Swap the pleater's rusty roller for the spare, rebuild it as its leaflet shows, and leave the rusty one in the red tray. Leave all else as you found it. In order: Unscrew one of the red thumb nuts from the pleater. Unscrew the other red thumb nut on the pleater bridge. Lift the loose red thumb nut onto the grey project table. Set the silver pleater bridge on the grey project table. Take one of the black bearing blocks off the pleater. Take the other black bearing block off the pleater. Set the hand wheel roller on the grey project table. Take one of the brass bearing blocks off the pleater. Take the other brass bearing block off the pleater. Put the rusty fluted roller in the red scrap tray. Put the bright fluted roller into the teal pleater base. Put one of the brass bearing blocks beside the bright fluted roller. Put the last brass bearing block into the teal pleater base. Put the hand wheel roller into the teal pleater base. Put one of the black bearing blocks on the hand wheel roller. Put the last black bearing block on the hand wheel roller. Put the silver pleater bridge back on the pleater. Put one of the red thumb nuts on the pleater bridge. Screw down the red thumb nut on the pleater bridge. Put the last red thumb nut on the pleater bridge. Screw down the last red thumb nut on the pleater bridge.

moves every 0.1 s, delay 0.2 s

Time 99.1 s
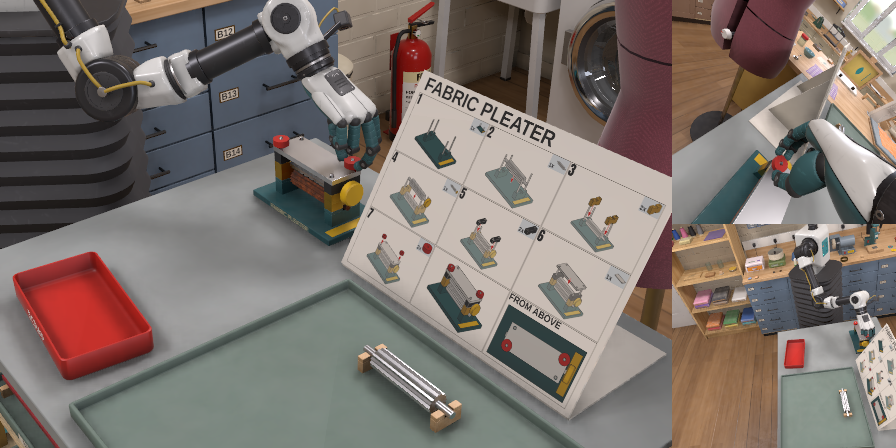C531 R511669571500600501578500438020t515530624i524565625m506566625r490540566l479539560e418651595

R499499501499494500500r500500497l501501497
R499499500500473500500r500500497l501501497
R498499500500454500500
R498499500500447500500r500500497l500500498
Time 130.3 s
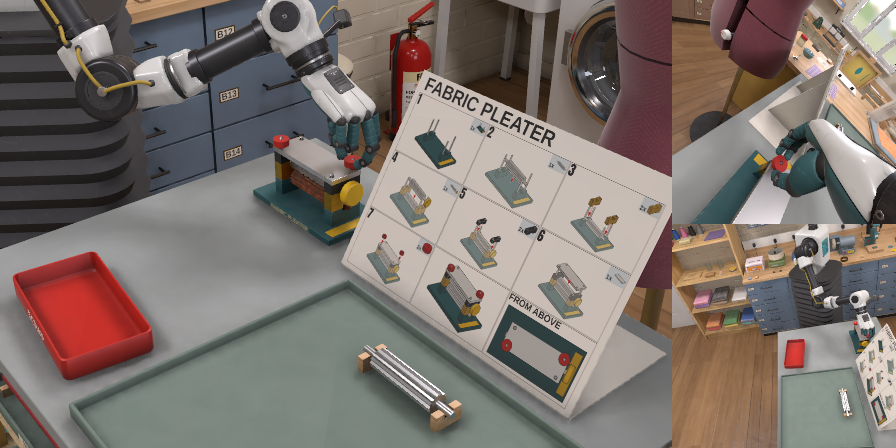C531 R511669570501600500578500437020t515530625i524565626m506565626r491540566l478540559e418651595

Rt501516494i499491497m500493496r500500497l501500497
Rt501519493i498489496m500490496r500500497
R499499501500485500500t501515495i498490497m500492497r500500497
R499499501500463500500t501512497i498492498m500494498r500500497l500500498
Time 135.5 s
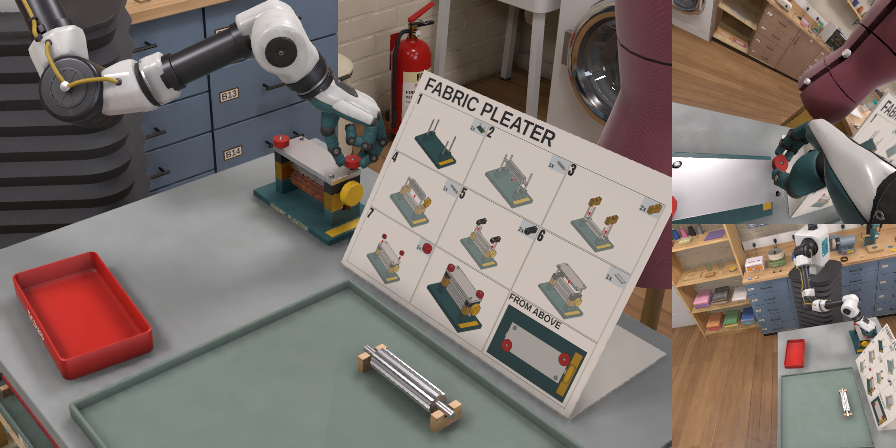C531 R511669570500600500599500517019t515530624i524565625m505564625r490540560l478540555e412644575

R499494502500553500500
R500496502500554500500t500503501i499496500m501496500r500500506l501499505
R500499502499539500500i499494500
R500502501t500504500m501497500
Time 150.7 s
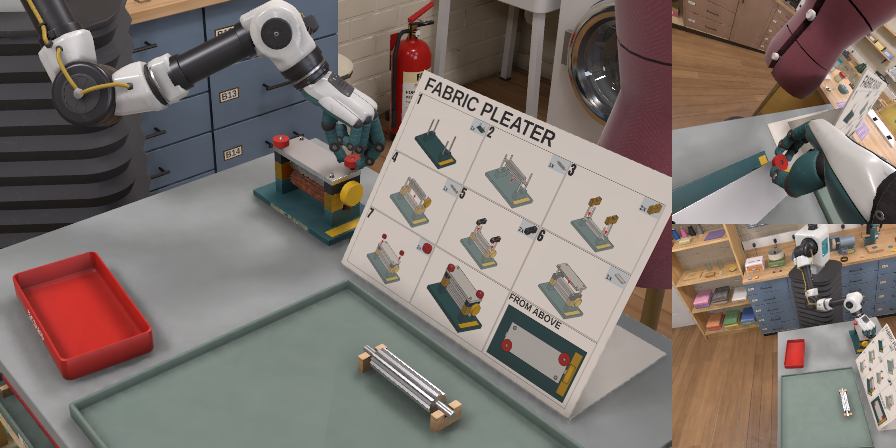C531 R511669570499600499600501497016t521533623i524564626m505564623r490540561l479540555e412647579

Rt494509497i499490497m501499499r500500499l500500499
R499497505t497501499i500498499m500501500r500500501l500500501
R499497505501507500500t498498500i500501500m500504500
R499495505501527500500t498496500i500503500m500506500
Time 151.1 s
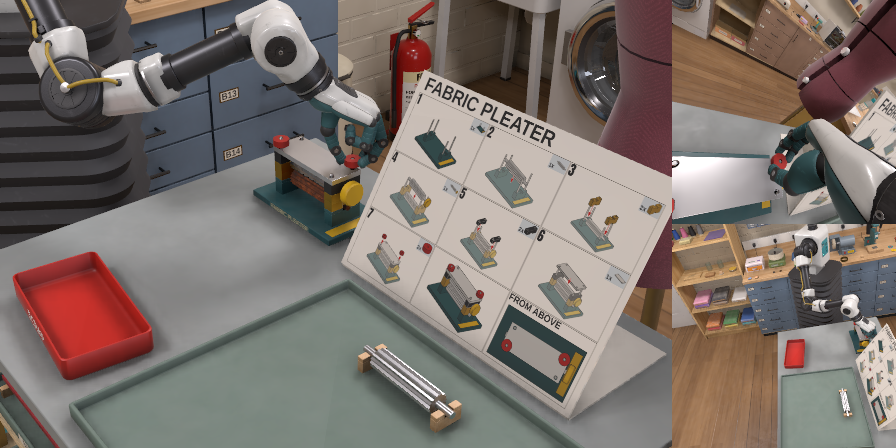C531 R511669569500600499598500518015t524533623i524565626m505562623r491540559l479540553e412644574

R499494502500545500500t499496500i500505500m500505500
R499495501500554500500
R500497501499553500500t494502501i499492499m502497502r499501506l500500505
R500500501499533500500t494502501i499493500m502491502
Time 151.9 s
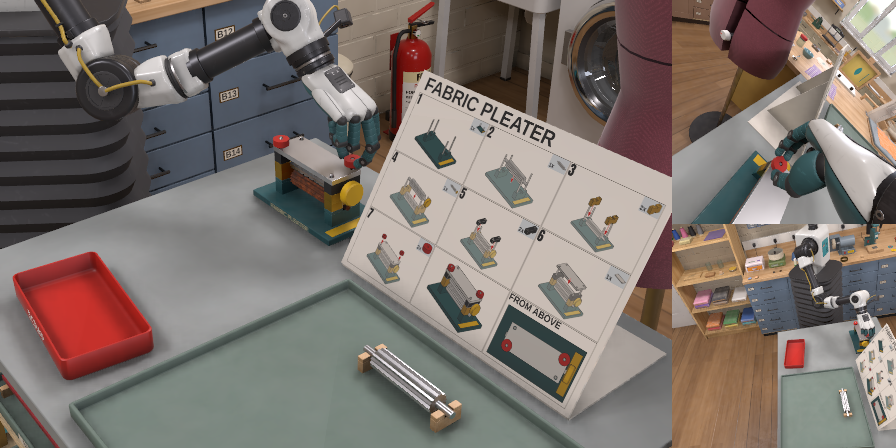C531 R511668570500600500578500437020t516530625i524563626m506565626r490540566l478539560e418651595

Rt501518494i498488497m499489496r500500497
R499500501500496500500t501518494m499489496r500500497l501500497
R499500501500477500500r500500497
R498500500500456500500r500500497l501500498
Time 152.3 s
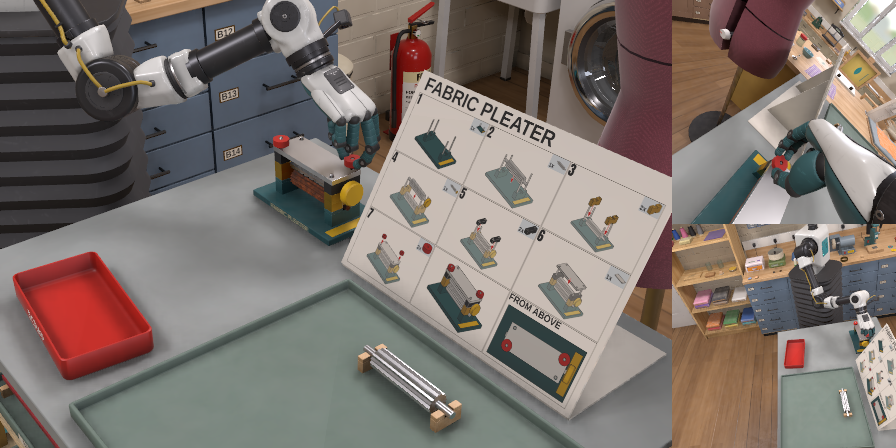C531 R511668571500600500578500438017t516532624i524563626m506564625r490540564l479539558e418651596

R498500500500446500500m500492497r500500497l500500498
R498500501500446500500t495518494i498488496r500500497l500500498
R499499502501461500500t491517494l500500498
R499499504501482500500t494514495m501496498r500500498
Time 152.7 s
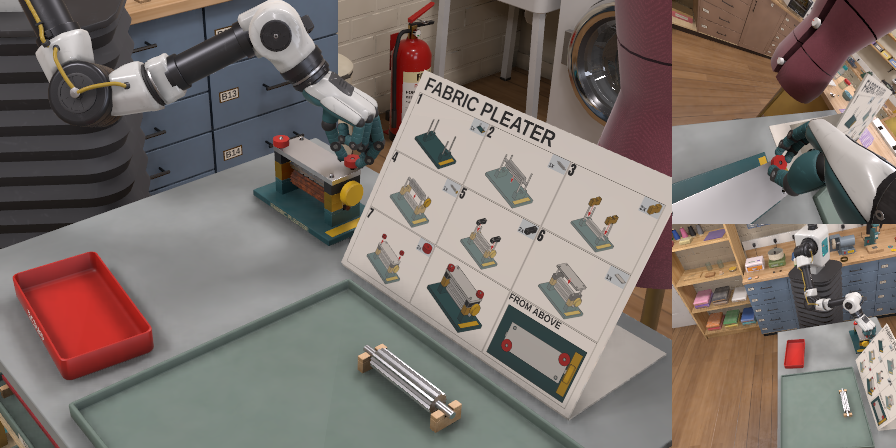C531 R511668570500600499600500494015t524533624i524564626m505561625r490540560l479539555e412648582

Rt495506498i499494498m501499499r500500499
R498499506501500500500t499499500i501500500m500502500r500500501l500500501
R499497506501515500500t499497500i500502500m500504500
R499495506501535500500t499495500i500504500m500506501
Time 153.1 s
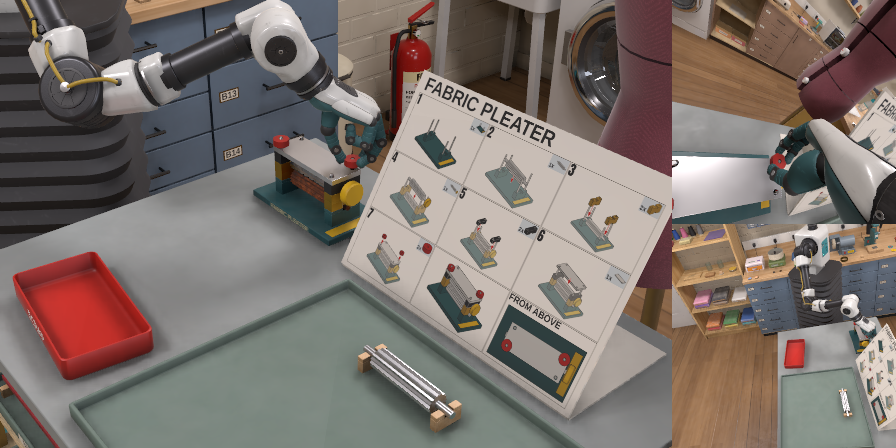C531 R511669569500600499598500518015t525533624i524566626m505560624r490540559l479539553e412644574

R499494505500549500500t496492500i499507499m501509501r500500502l500500502
R500496503500555500500t494493501i500504500m501509501r500501503
R500498502500546500500t492503501i500493500m502502501r500500506l501500505
R500501501499525500500t494504500i500487499m501501500
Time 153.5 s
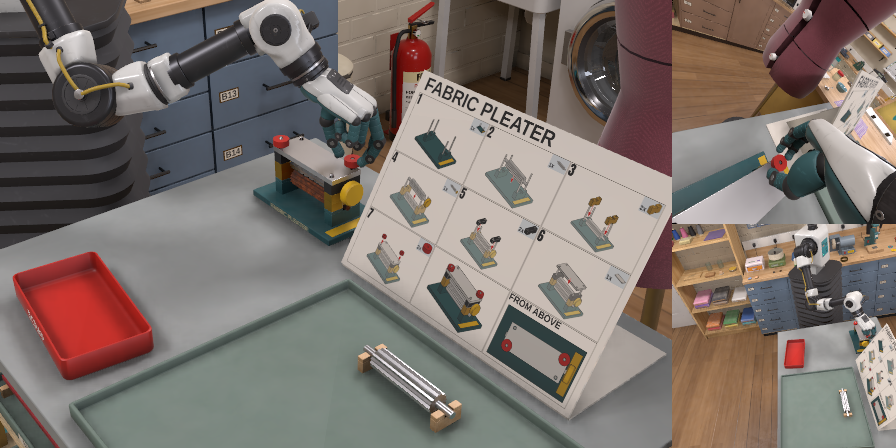C531 R511667571500600501590500456031t521525624i524572626m505570625r490540561l478539556e415650589

R500502499t497506500i499492499
R499501500t499505500l500500501
Rt500501500i499500500
R498499501t500505498i499495499m500497499r500500499l500500499
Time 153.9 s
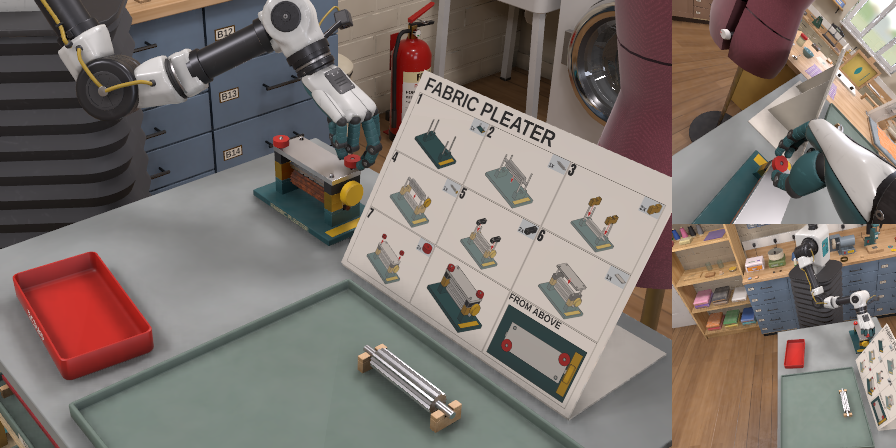C531 R511668570500600500578500437022t515529624i524563626m506570625r490540566l479539560e418651595

Rt501512496i499490497m500493498r500500497l500500497
R498499500500490500500t501517494i498487496m500491497l501500497
R498499500500468500500r500500497
R498499500500451500500t500517494i498487496m500494498r500500497l501501498
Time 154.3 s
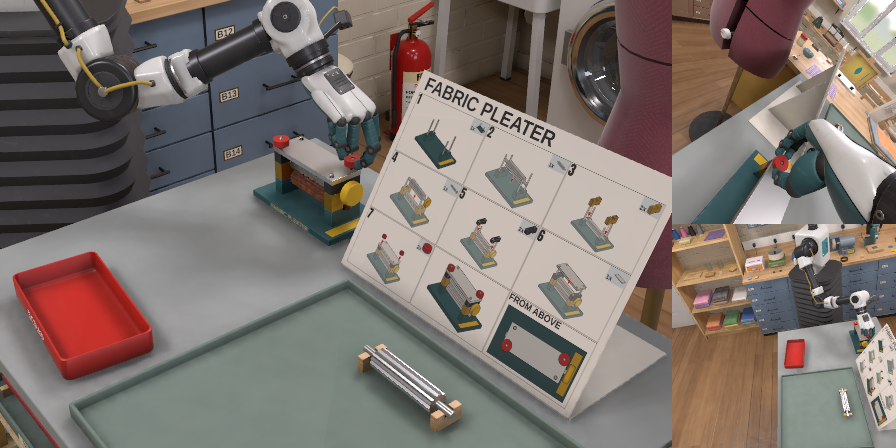C531 R511669571500600500581500442018t516532624i524563626m506566624r490540564l479539557e417651594

R498498500500445500500m500496499r500500497l500500498
R499498500500450499500t495516495r500500497l500500498
R499496502501470499500t493515495r500500497l500500498
R499494502
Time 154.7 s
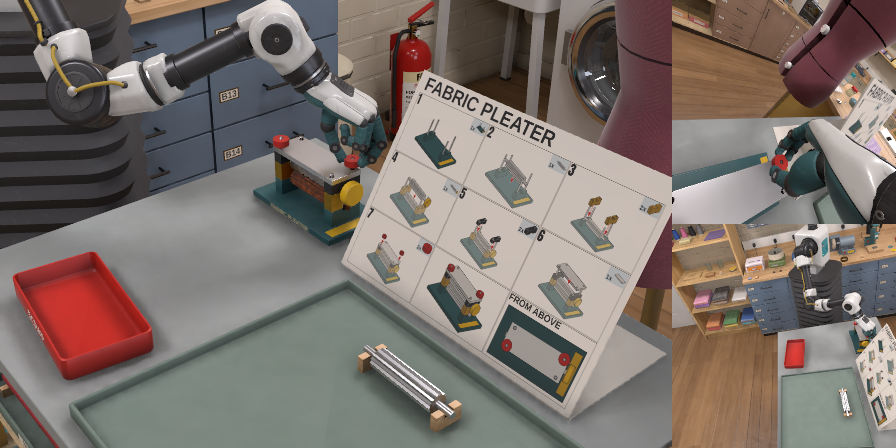C531 R511669570500600499600500502016t521533623i524564626m506564623r490540561l479540555e412647580

R499494501500498500500t491514495r500501498l500501498
hold
R499495500500499499500
Rm500494498r499501499l500501499
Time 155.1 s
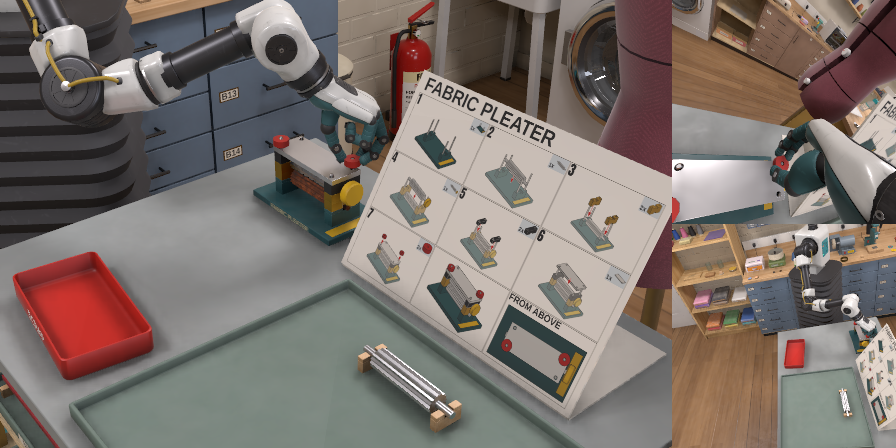C531 R511668571499600500598501519015t518533623i524561625m506565624r491540558l479541552e412644574

Rt498515495i498492497m500492497
hold
Rt500515495r500501499l500500499
hold
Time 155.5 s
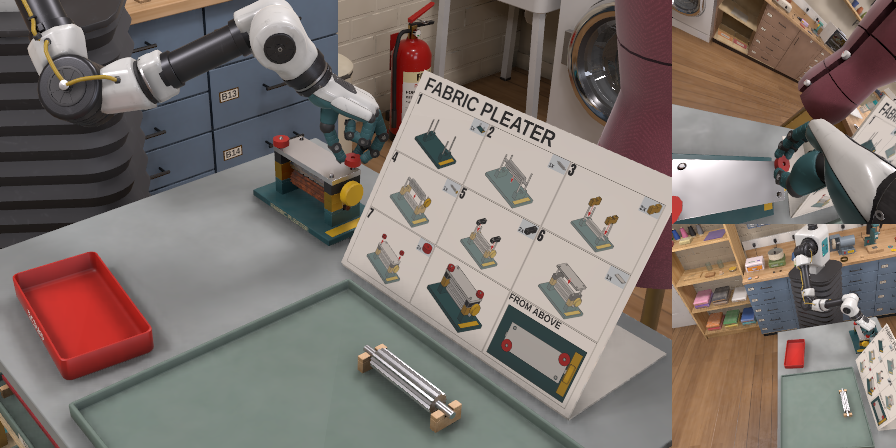C531 R511668571500600500598500520015t513533623i524559625m506567625r490541557l478542552e412643574

R500496498
R500490498
R500486498
R500489499
Rt502515495i499493498r500501499
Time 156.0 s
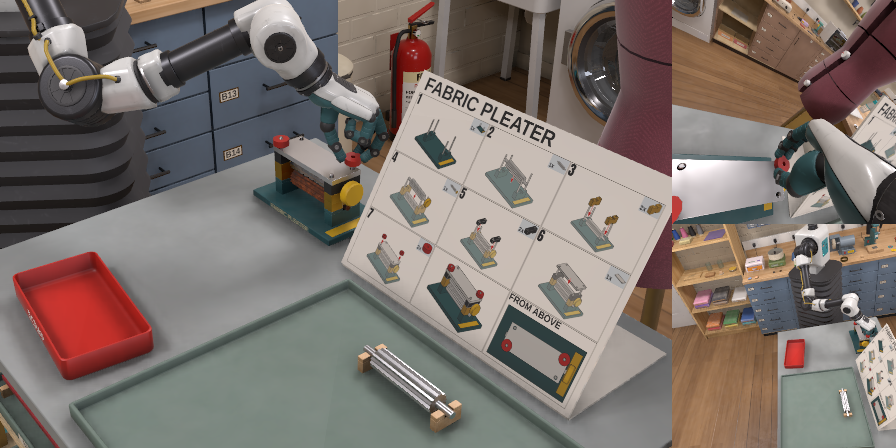C531 R511667571500600500598500520015t513533623i524560625m507567625r490542556l478541551e412643573

Rt503509497i500496499m500493497
hold
Ri499496499
Rm499495498
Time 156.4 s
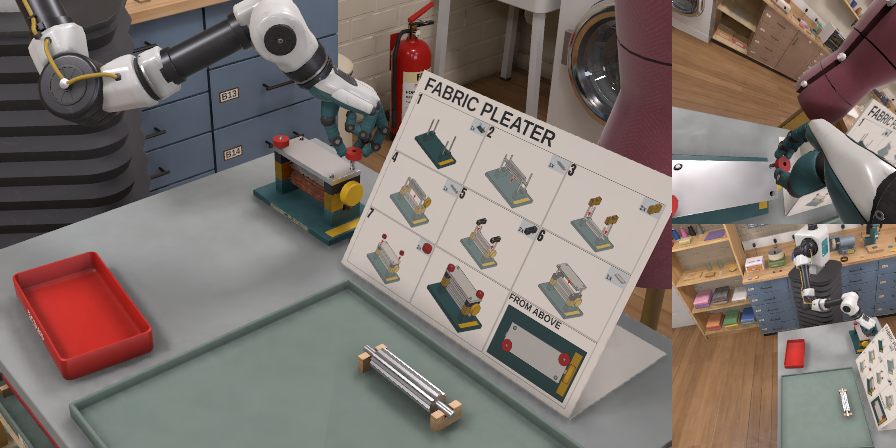C531 R511665570500600500598500519016t513532623i524559625m507567624r490543556l478541551e412642573

hold
hold
R499497502
R499492502e500493499
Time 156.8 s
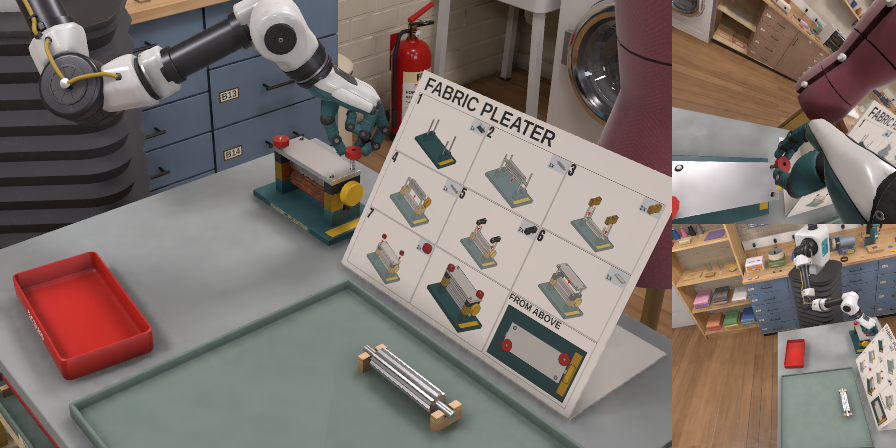C531 R511665570500600500598500520016t514532623i524560625m506567624r490543555l478541551e412642573

R499485501e500485500
R500479501e500480500
R499482501i499495498m500494498e500482500
R499490501e499489499
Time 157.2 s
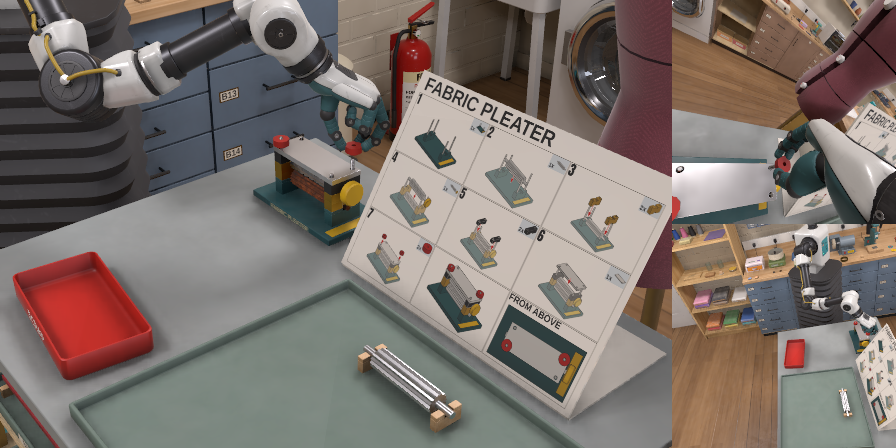C531 R511660570500600500598500520016t514532623i524560625m506567624r490543555l478541551e413637573

R499497501
hold
Rt502511498
hold
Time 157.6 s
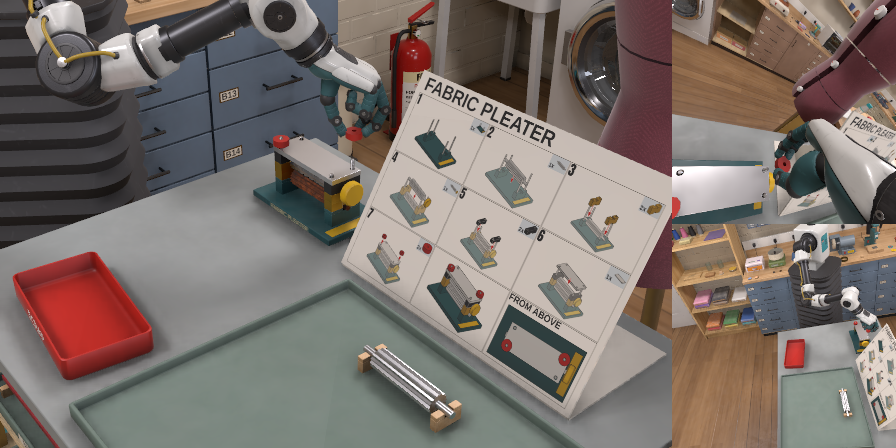C531 R511657570500600500598500520016t514532623i524559625m506567624r490543555l478541551e413635573

hold
R497495499500499500500
R495491495500497500500
R490491487500493500500
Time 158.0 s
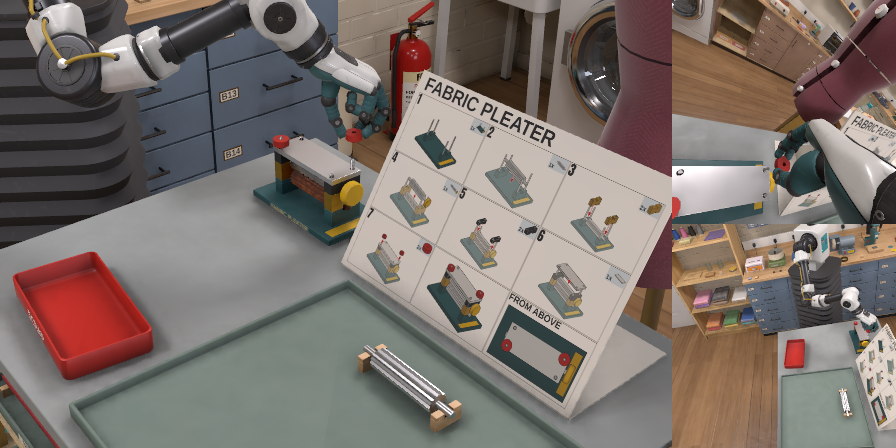C531 R511657570500600500598500520016t514532624i524560625m506567624r490543555l478541551e412635573

R484495477500489500500
R479504471500486500500t502512496m500493498
R477512467500484500500
R477519468500483500500t501511497m500494498
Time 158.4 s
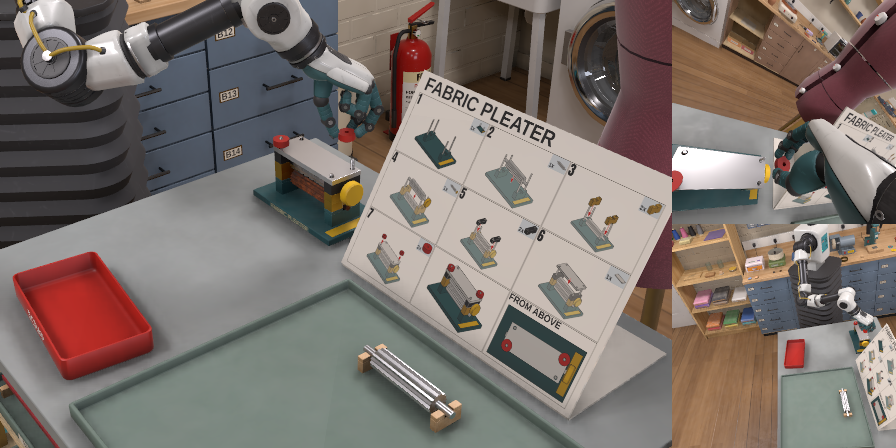C531 R506655563500600500595500532016t515532624i524560625m506567624r490543555l478541551e406627561

R479525470500484500500t501512496i499494498m500493497
R482532475500487500500t501514495i499493498m500492497
R486538481500490500500t501517494i498492498m500491497
R490539487500493500500
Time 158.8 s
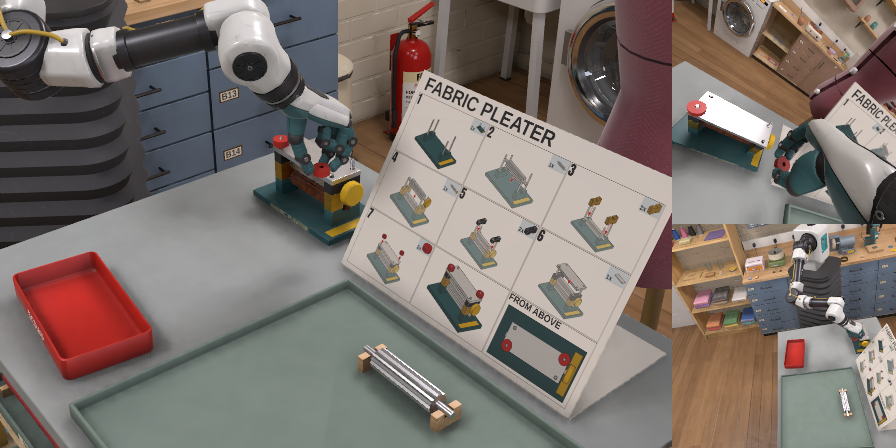C531 R498664550500600500586500551016t515533624i524560625m506566624r490543555l478541551e401621554

R492535490500495500500t500510497i499495499m500494498
R494526492500496500500i499495498
R495517495499497500500
R497508499499498500500
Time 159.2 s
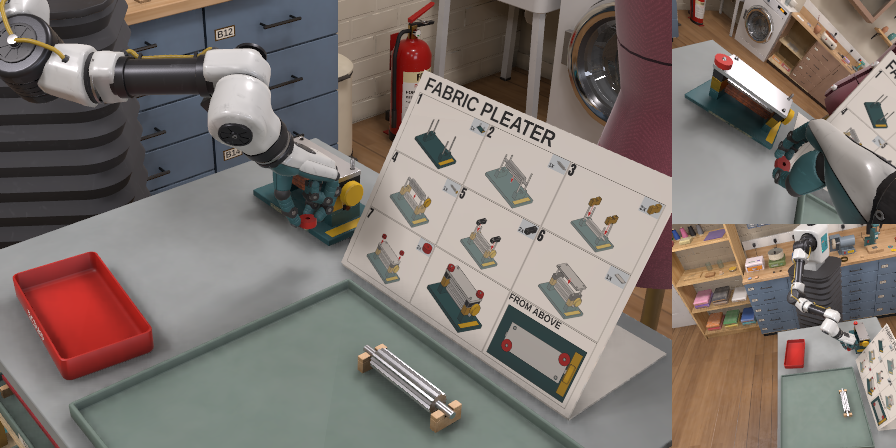C531 R493682542500600500579500562016t515533624i524560626m506566624r490543555l478541551e404624558

R498502500
hold
hold
hold
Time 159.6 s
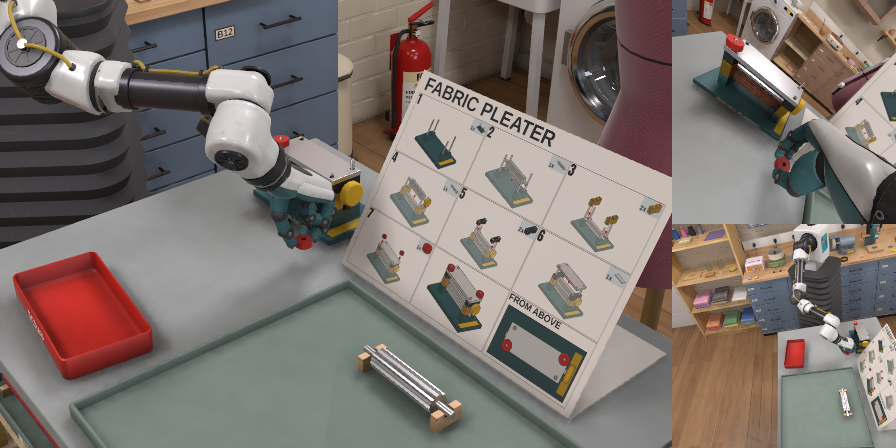C531 R492686541500600500577500563016t515532624i524560625m506566624r490543555l478541551e405625559

R497507503
R496515505
R496516504
R498511502
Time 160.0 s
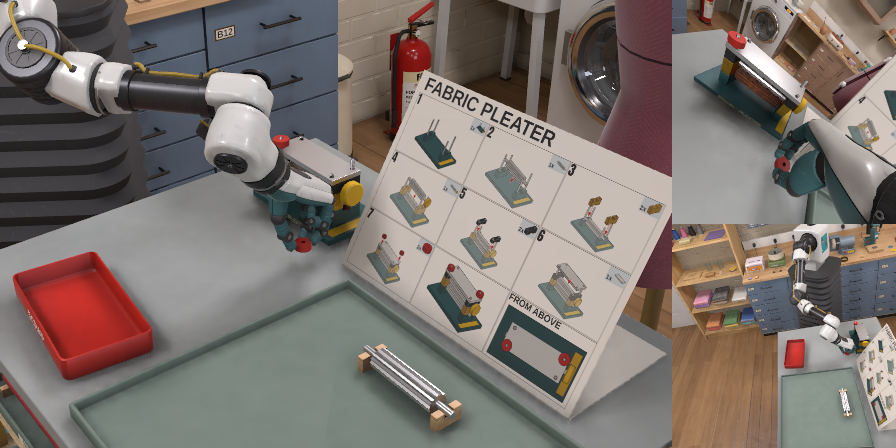C531 R492688542500600500577500563016t515532624i524560625m506566624r490543555l478541551e405626559

R499505502
Rt500508498i499496499m500495498
Rt500503499i500499499m500498499
Rt500499500i500501500m500501500
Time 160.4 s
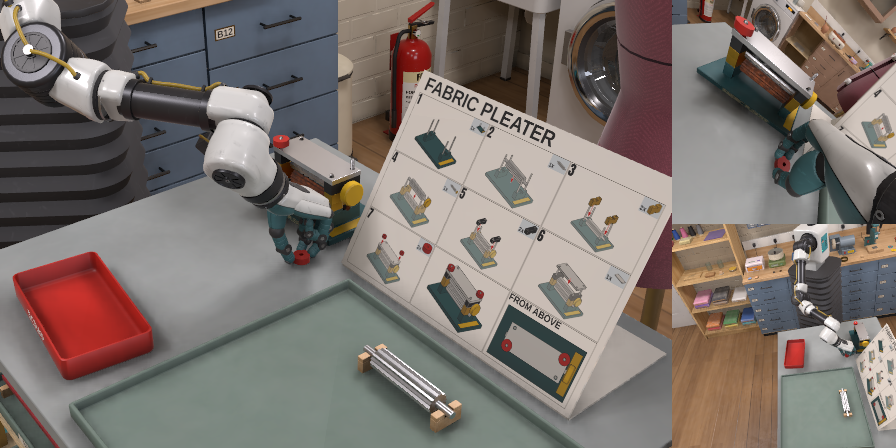C531 R491693542500600500577500563016t515532624i524560625m506566624r490543555l478541551e405628561

Rt500497500i500503500m500503500
Rt500495500i500505500m500505500
Rt500489500i500512500m500510501r500499504l500499504
Rt500491500m500506501l500499503
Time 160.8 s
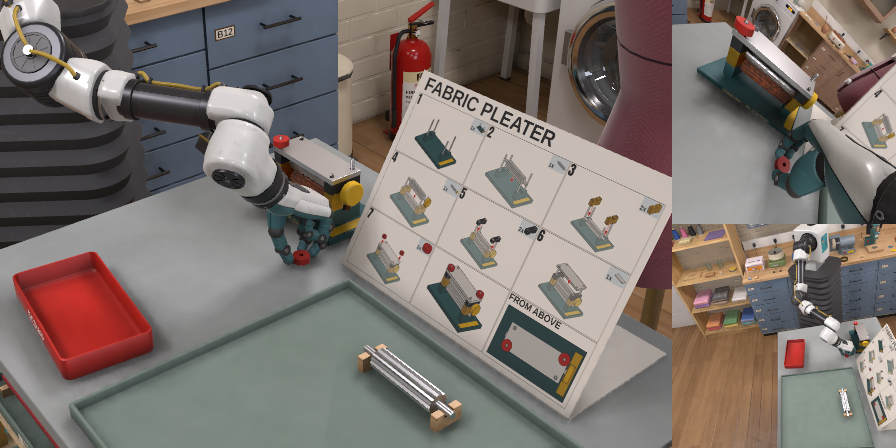C531 R491693542500600500577500563021t515530624i524562625m506568624r490543555l478541551e405628561

R499498501m500501500r500498507l501498505
R499496501m500498500r500499503l500500503
R499487501r500500502l500500503
R498476504t501498500i500502500m500501500r500500502l500500502
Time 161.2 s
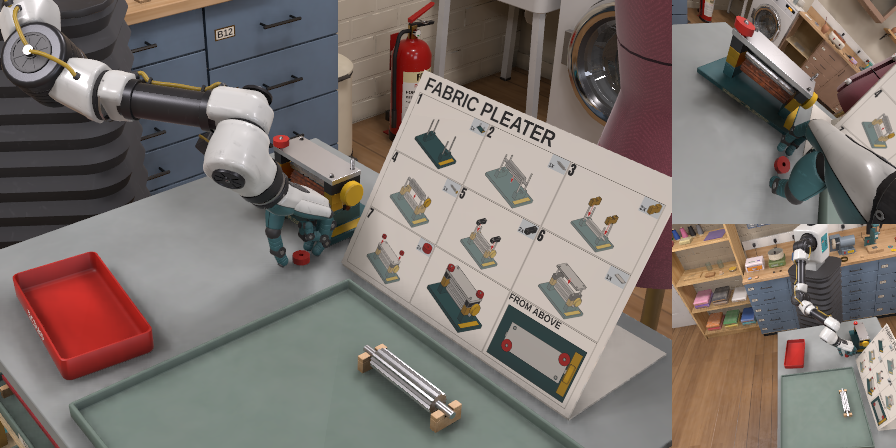C531 R491693542500600500577500563039t514520624i524573625m506574625r490541562l478540556e405628561

R497465513500501500500
R495457523r500500502l501500501
R494454530r500500502l501500501
R494457534
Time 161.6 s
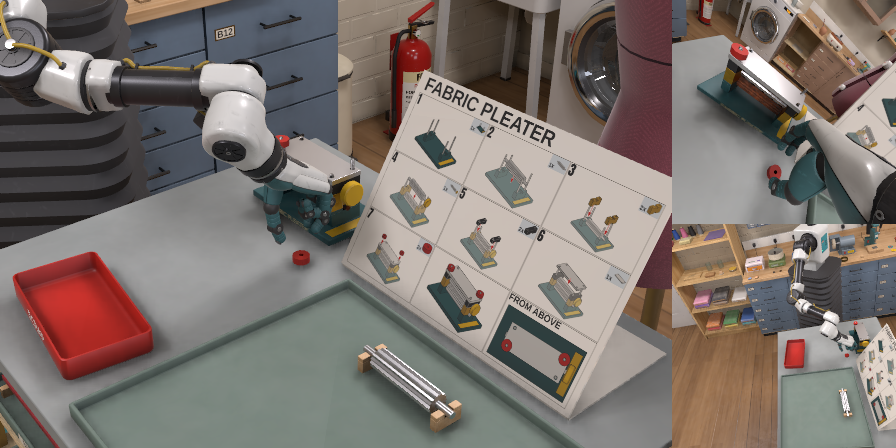C531 R490680547500600499578500563041t515519624i524575625m506575625r490541564l478540558e397623554

R493464540l500499501
R493473545501499500500r500500501
R492484549
R492492552
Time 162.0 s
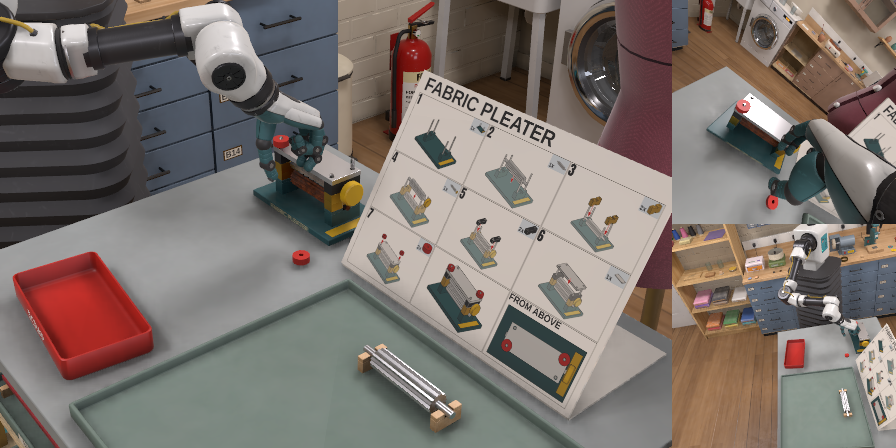C531 R488666561500600499578500563042t515518624i524575625m506575625r490541565l479539559e391616548

R492496549
R493498543
R495504531
R498510519
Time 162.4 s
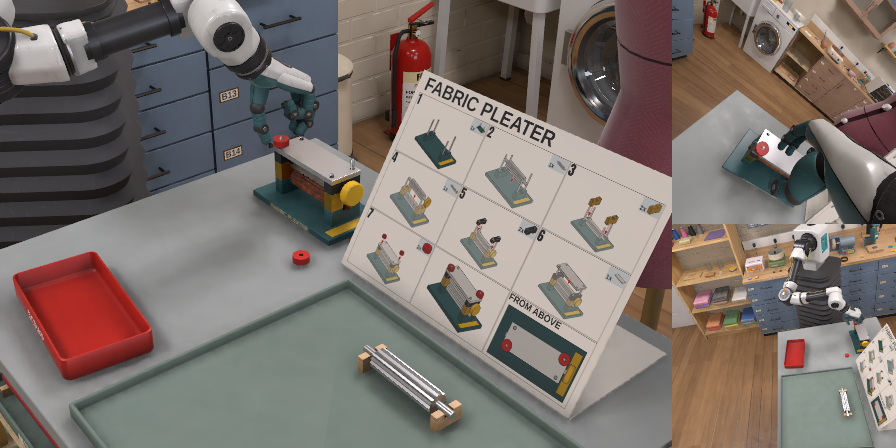C531 R484662582500600500577500563042t515518624i524575625m506575625r490540566l478539559e389621551

R499513509
R500512503
R500507501
R500502501
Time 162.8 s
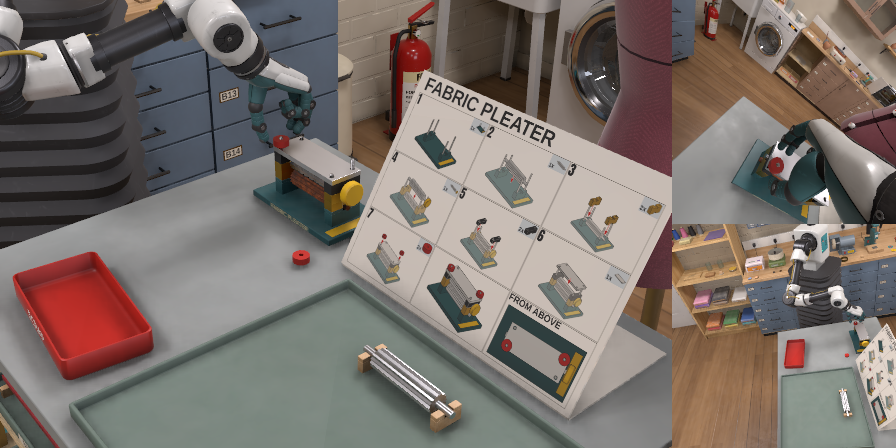C531 R483667588500600500577500563042t515518624i524575625m506575625r490540566l478539559e388631559

hold
hold
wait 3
R501499500
hold
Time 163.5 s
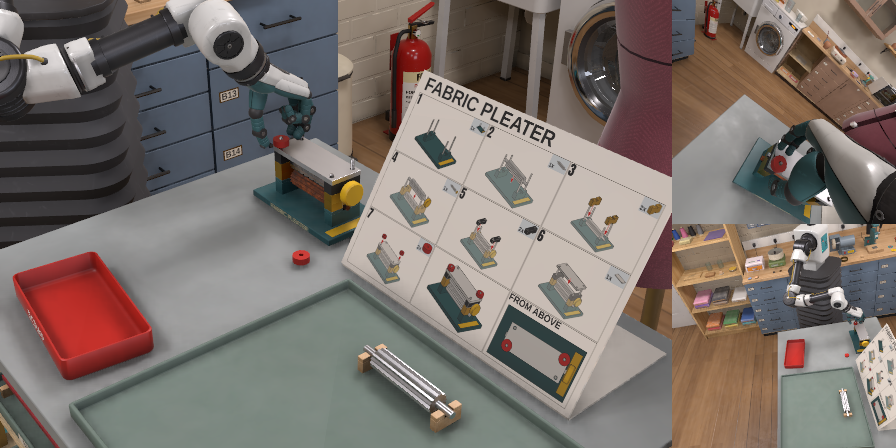C531 R483669588500600500577500563042t515518624i524575625m506575625r490540566l478539559e388633560

hold
R500498501
hold
R500498501500503500500t500504500i500496500m500496500
R500499502500520500500
R500499502500538500500t500501500i500499500m500499500
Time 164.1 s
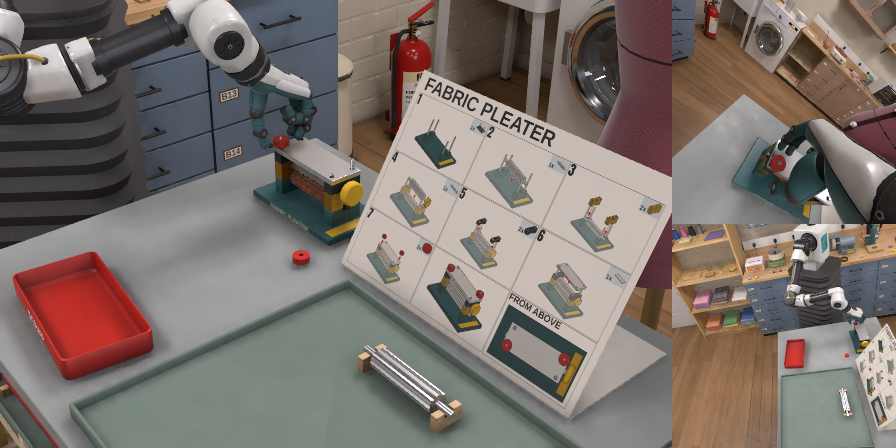C531 R483669588500600500577500563042t515518624i524575625m506575625r490540566l478539559e388633560

R499499503499547500500t500510498i499496499m500496499r500500499l501500499
R500499503499549500500t500501500i500499500m501500500r500499500l501500500
R500498502499549500500t501514497i499493499m500493498r500500498l500501499
R500499501499550500500t500502500i500499500m500499500r499500500l500500501
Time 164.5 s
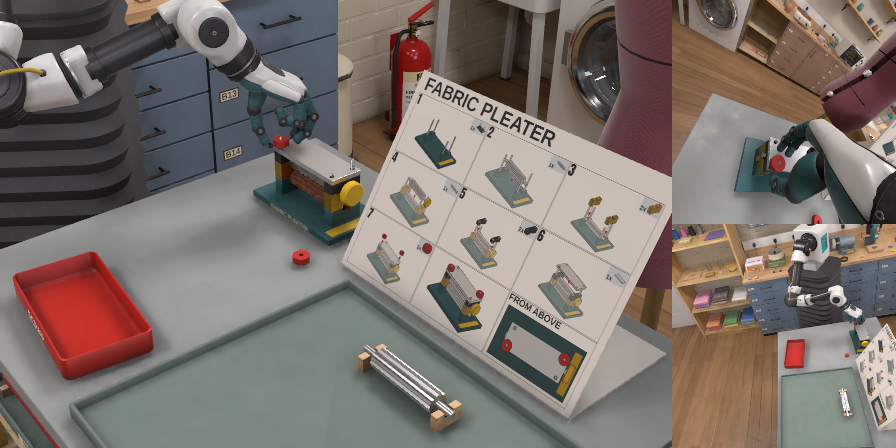C531 R483669588500600500599500513030t515526623i523570625m506570624r490540566l479539559e384647577

R501499501499552500500t499496501i500501501m500501501r500500501
R501499502499554501500t499492502
R500500502499555501500
R500500502499556501500
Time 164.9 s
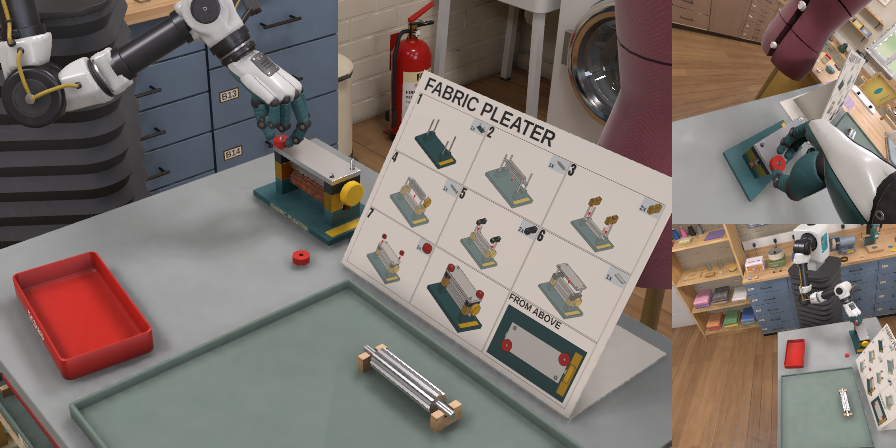C531 R483669588501600501587500450026t515528623i523568625m506569624r490540566l479539559e390656602

R500500502499550501500t501500500
R501500502499529500500
R500501501t500506500i500494500m500495500
Rt500505500
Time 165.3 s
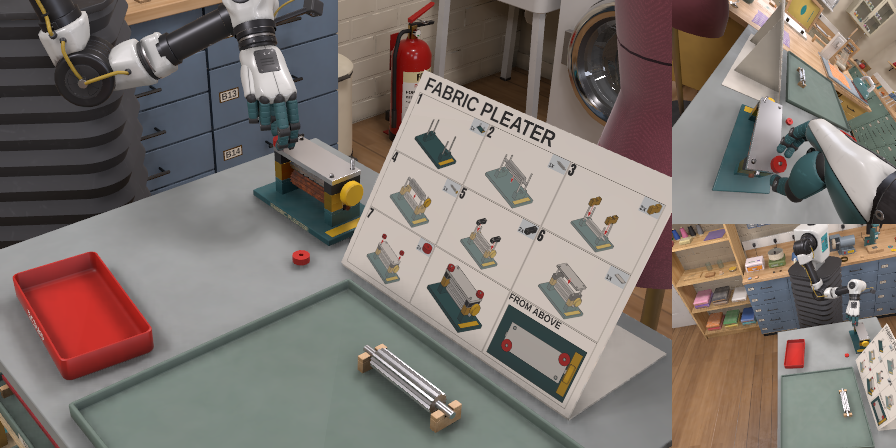C531 R483669589500600501526501403032t515523624i523570626m506570625r490540566l479539560e404654621

Rt500510500i500494500m500490500
Rt500504500i500494500m500495500
R500499501500493501500t500501500i500497500m500499500
R499499501500471501500t501515495i499491497m500494497r500500498l500500498
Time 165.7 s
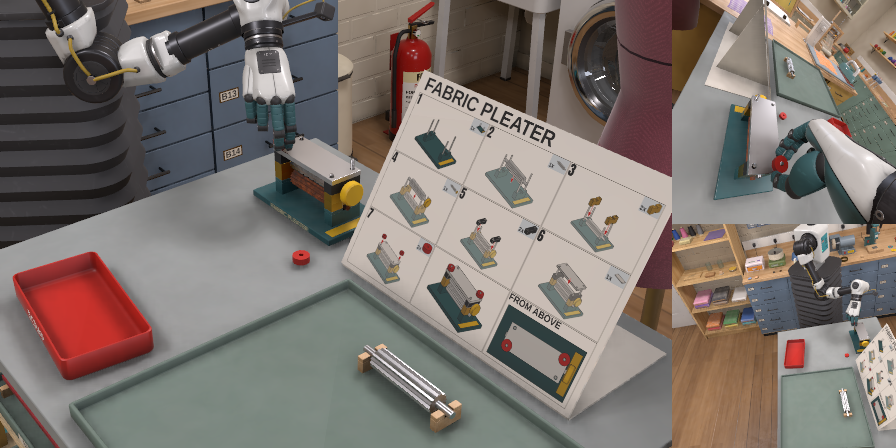C531 R484670589501600500518500402020t515529625i524564626m506564626r490540566l479539560e406654621

R499499501500450500500t503528489i498486494m499487494r500500497
R498498500500442499500t504535484i497483493m499483492l501500497
R499498500500443499500r500500497l501501497
R500497500500445499500t502534484i497482493r500500497
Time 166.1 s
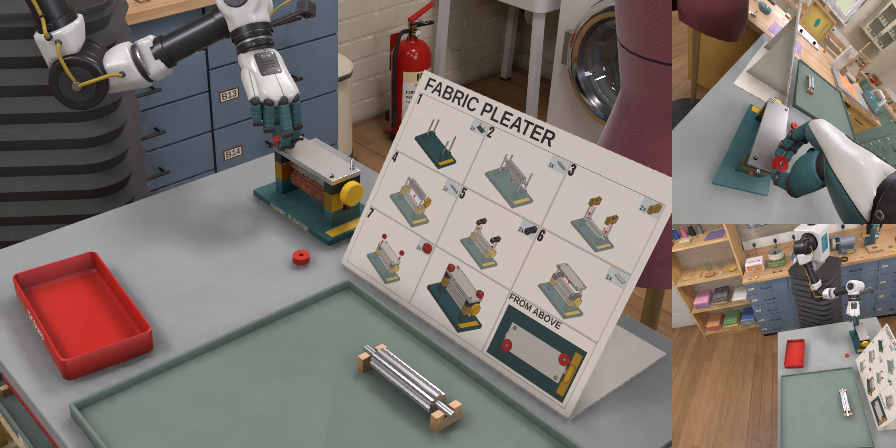C531 R484670589499600500555501416017t516531624i524562625m506563625r490540565l479539558e398656616

R500497500500448500500r500500497l500500498
R500497500500449500500i497481493r500500497l500500498
R500497500501449500500
R500496500501449500500t500532485i496482493r500501497l500501498
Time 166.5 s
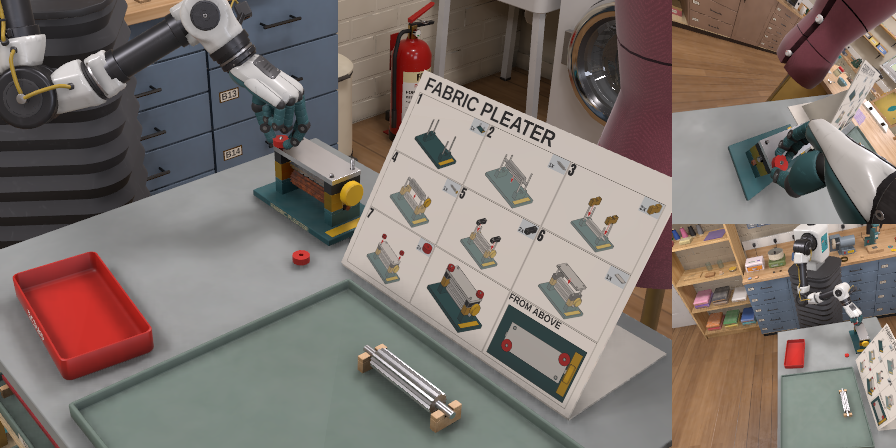C531 R483670588500600499598500482015t518532624i524562625m505562625r490540561l479540555e386652589

R500496500501451500500t499531486l500501498
R501496501501452500500t499530487m500485493
R501496500501452500500t499529487r499501499l500501499
R501496500501452500500i498482493m501486493r499501499l500501499
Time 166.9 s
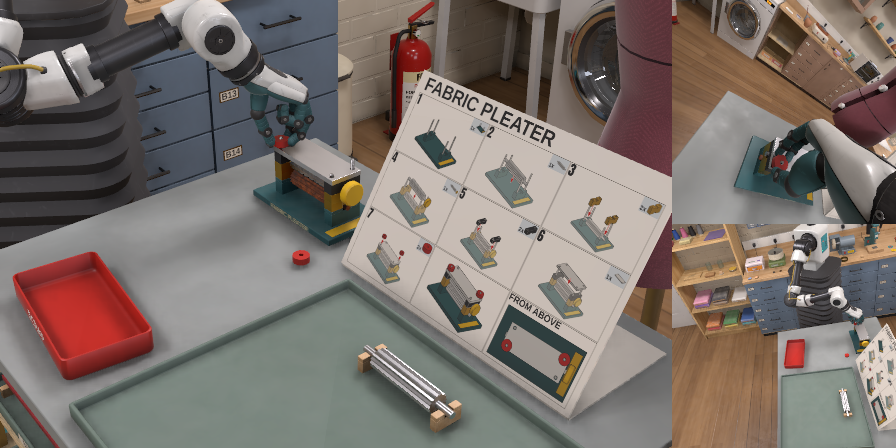C531 R483670588500600499584501553015t517532624i523563626m505562625r491541558l479540553e386636563

R501496500500450500500t499529488
R501496500500445500500t499528488i497483494r500501499
R501496501501450500500i496484494
R501495501501471501500
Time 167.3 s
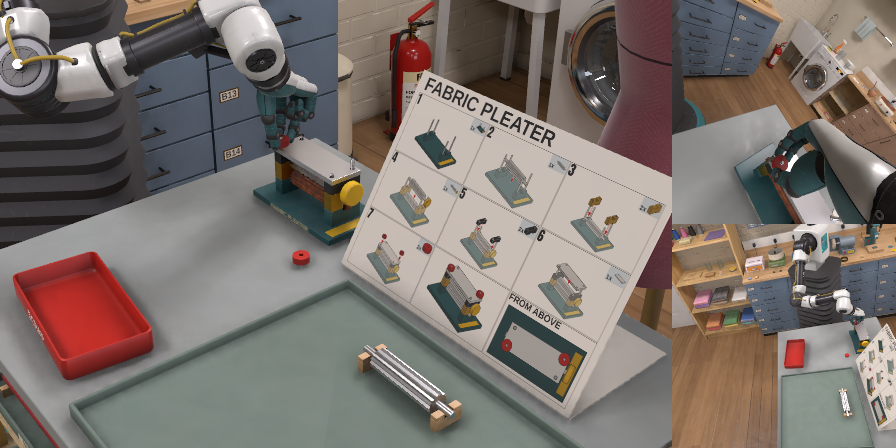C531 R483670588500600499528501596015t516532624i525562625m506563625r490542557l478542551e401634566

R500495501500491501500
R500495501499499500500
hold
hold
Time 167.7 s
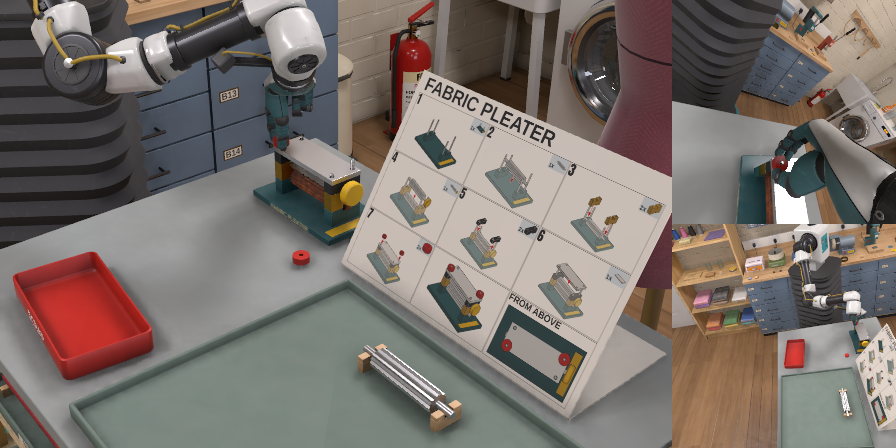C531 R483670588500600501482499598016t515532624i524562626m507563625r490542556l478542551e414635575

Rt500517495i498490497m499491497
R500496501500504500500t500503499i500498499m500498499
R500495500500525500500t500498500i500502500m500502500
R500494500499547500500t500497500i500504500m501504500
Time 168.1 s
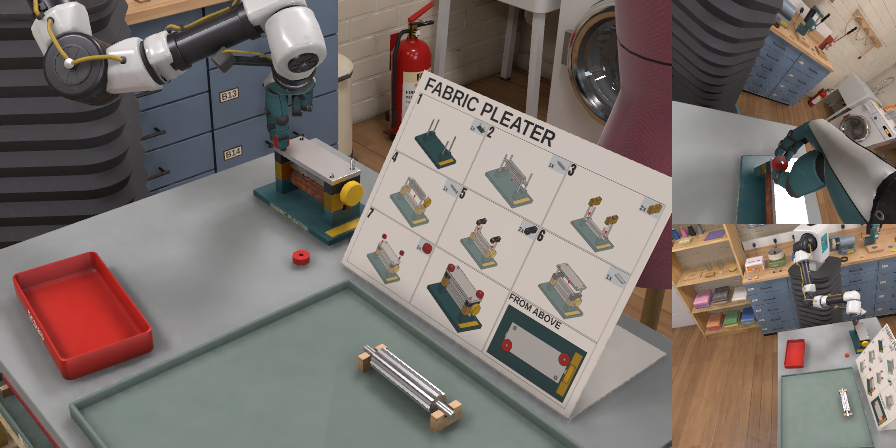C531 R483670588500600500483500599017t515531624i524562626m506563625r490542556l478542551e415635575

R499494501500553500500t500492500i499507500m500507500r500499501l500499501
R498497501500551499500t500493500i499506499m500506500r500497503l500499504
R499499501500549499500t500496500i499504500m500503500r500499506l500499503
R499499502501549499500r500499505l501499506
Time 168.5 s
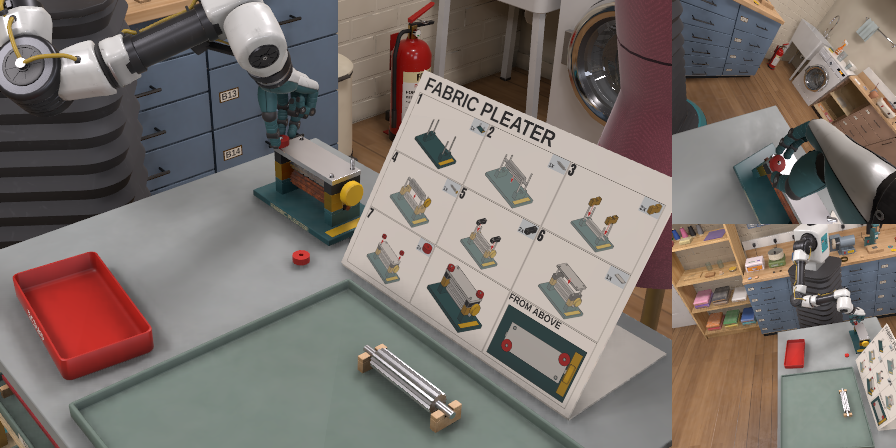C531 R483668588500600499552501585031t515524624i524570626m507570625r490541557l478541552e395632562

R500499502500549500500m500499500l501499504
R500499502500550500500i500499500r500500502l501499504
R500499502500551499500r500500502l500500502
R500499502499551500500r500500502
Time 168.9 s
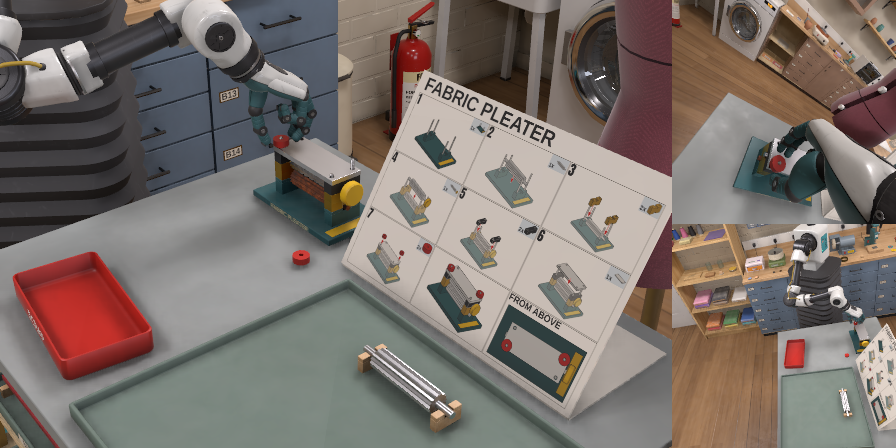C531 R483668588500600500592500539033t515523624i523571626m507570625r490540563l479539558e386636563

R500499501499552501500r500500502l500500501
R500499501499553501500
R500500501499554501500
R500500502499557501500
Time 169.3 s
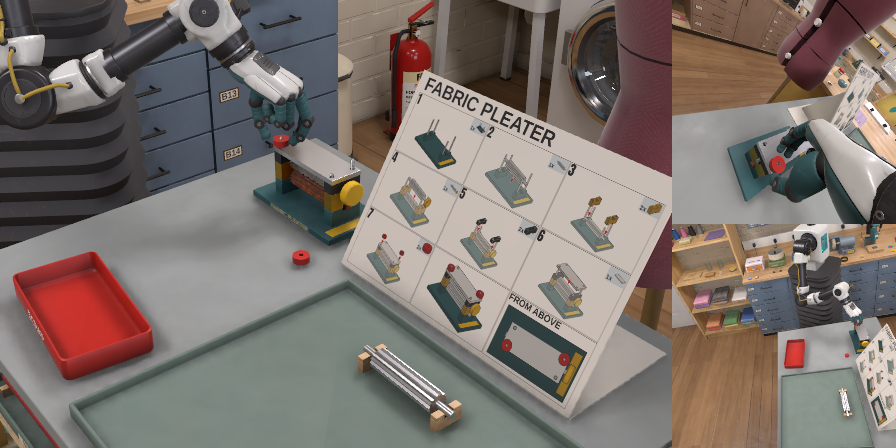C531 R483668588500600501594500465032t515523624i524570626m507570625r490540565l479539560e387653591

R500500502499559501500
R500501502499556501500t500507500i500492500m500493500
R500502502499535501500t500504499i500497499m499498499
R500502501t501516496i499492497m499493497r500501498l500500498
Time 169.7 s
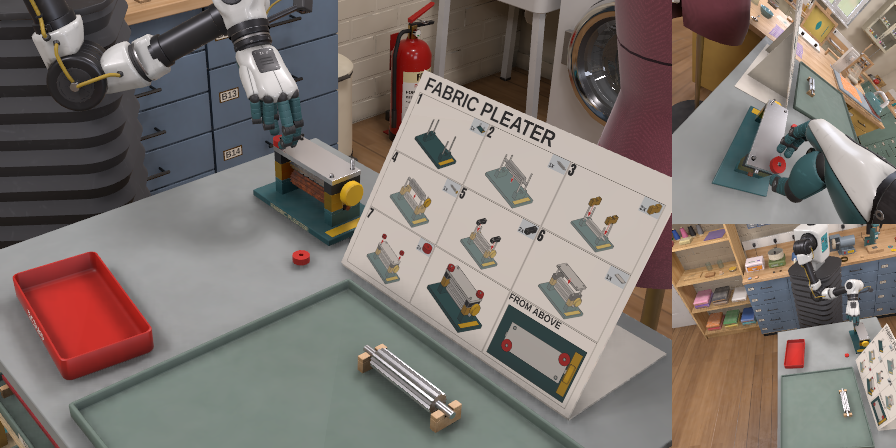C531 R484669589501600501529501404029t515524624i524569626m507568625r490540565l479539560e404654620

Rt500503500i500495500m500495500r500500501l501500500
R498499501t500496501i500498501m500498501r500500501
Rt500503499i500502500m500500501
Rt501519494i499496497m499494496r500501498l500500498
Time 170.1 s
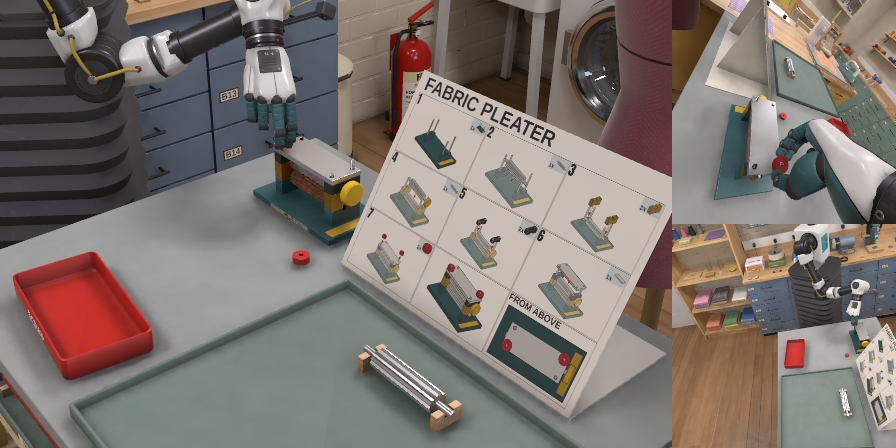C531 R484669589500600500518500402020t516528624i524562625m506564625r490540566l479539559e406653621

R499499502500495500500t503530488i498488495m499488493r500500497
R499498501500473500500t503529488m500487493r500500497l500500497
R499498499500452500500t502527489i498486496m500485494r500500497l501500497
R498498499500443499500i499487496m500486495r500500497
